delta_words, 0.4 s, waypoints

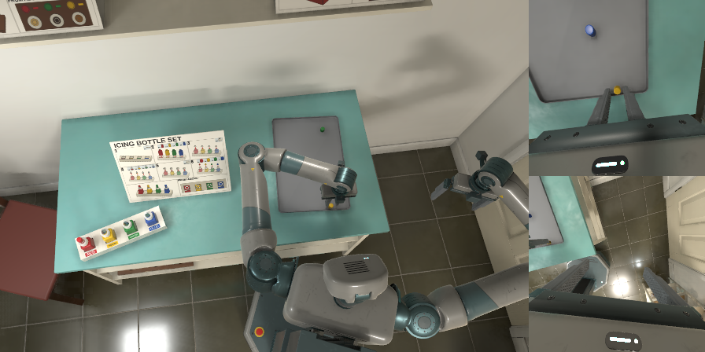R 673 1340 438, 0 100 0, 96 0 -27, 128. L 308 1610 517, 0 100 0, 100 0 9, 30. Base. Camera 1659, 2 93 36, 100 -2 0

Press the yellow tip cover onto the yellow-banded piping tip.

R right 0 tipaway 0 L left 1 down 29 away 1 tipaway 0 B500500500
